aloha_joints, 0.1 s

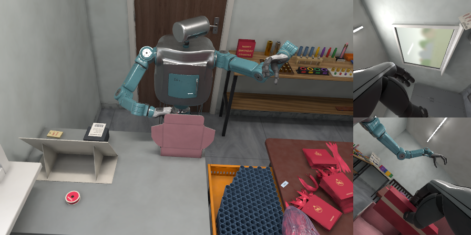R joints 55 28 -33 90 110 -64 -57, 523 -40 964, 3 66 -75, 4 75 66, 7, tips 15 36 123, 20 58 125, 4 58 125. L joints 107 45 -26 62 88 -70 -58, 651 370 1356, 84 -12 -54, -27 76 -59, 65, tips 15 -7 124, 21 -87 126, 4 -87 126. Torso joints 235. Base. Camera 1774 -56 2041, -77 1 -64, -2 100 5
[1.869, 0.782, -0.458, 1.081, 1.534, -1.221, -1.012, 0.67, 0.015, -0.007, 0.124, 0.021, -0.087, 0.126, 0.004, -0.087, 0.126, 0.952, 0.497, -0.584, 1.579, 1.919, -1.122, -0.992, 0.07, 0.015, 0.036, 0.123, 0.020, 0.058, 0.125, 0.004, 0.058, 0.125, 0.235, 0.000, 0.000, 0.000]

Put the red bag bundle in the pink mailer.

[1.868, 0.782, -0.457, 1.082, 1.535, -1.222, -1.012, 0.67, 0.015, -0.007, 0.124, 0.021, -0.087, 0.126, 0.004, -0.087, 0.126, 0.952, 0.427, -0.604, 1.445, 1.926, -1.169, -1.117, 0.00, 0.018, 0.054, 0.117, 0.020, 0.042, 0.118, 0.005, 0.052, 0.121, 0.235, 0.000, 0.000, 0.000]
